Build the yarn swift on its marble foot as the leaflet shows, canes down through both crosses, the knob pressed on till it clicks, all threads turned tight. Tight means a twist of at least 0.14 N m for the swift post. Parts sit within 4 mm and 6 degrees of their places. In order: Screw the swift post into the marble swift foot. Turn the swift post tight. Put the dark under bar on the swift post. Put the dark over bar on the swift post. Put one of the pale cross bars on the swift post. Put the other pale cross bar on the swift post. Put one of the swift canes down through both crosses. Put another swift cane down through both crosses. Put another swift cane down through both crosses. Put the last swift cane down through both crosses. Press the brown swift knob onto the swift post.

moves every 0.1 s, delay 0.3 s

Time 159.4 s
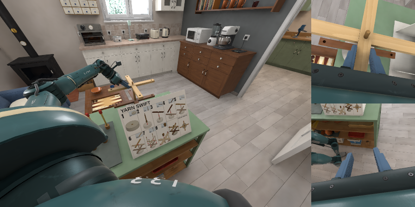C540 R649569272446567551569500572047e627551192 L451597412556577529546500411029e406552322 E534540

hold
L500501500500501500519
hold
hold
hold
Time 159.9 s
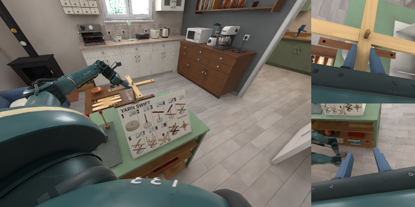C540 R649569272446567551569500572047e627551192 L451597412556577530546500411029e405552322 E534540

hold
hold
hold
hold
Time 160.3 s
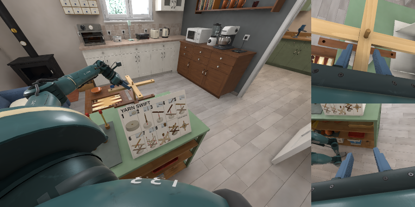C540 R649569272446567551569500572047e627551192 L451598412556577529546500411048e406552322 E534540

L496496498
L492491495
L486484492
L484477489
L487470491
L494468494
